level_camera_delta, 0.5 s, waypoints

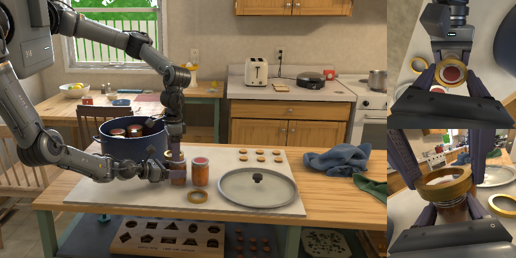R -58 597 1181, 89 20 42, 43 0 -90, 68. L -76 524 1173, 0 100 0, -25 0 97, 73. Base. Camera 665, 0 34 94, 100 0 0

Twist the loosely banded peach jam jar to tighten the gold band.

R494500497500500501490 L500500500500500500490 B500500500
